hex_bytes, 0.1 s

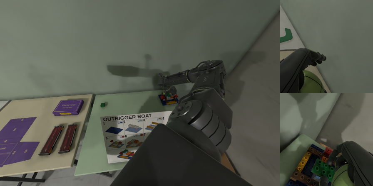R 252 624 588, -4 98 17, 98 0 20, 16, tips 17 25 107, 17 67 108, 6 45 63, -10 42 56, -22 42 51. L -528 134 151, 23 37 90, 97 -4 -23, 96, tips 15 12 123, 21 -106 124, 4 -106 125, -13 -107 122, -28 -104 102. Base. Head -50 46. Camera 690, 0 72 69, 100 0 0

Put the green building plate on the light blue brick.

8068017F4800800800CC07FB7DA8077FB827801800800800800800800800800800800800800800800800000800800800800800800800800800800800800800800800800800800800800
